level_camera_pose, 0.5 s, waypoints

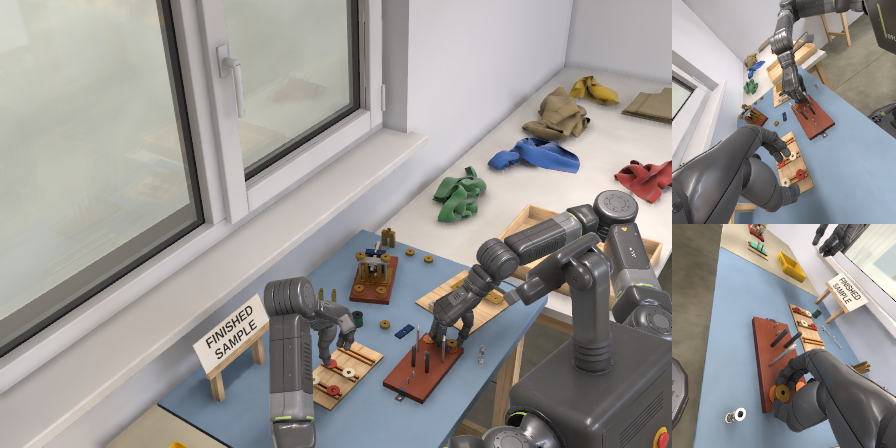R 221 1134 1243, 1 100 -1, -95 0 -30, 17, tips 14 31 123, 24 63 125, 6 63 124, -10 40 64, -21 39 57. L -36 976 1056, 0 100 0, -55 0 -83, 39, tips 15 -20 125, 24 -74 125, 7 -74 126, -10 -40 66, -22 -39 59. Base. Camera 1167, -2 54 84, 100 4 0
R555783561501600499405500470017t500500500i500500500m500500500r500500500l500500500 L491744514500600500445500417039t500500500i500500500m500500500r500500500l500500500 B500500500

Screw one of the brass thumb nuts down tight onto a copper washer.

R555783561500600499416500554002t503516495i499491497m500492496r500501494l500501495 Lr500500499
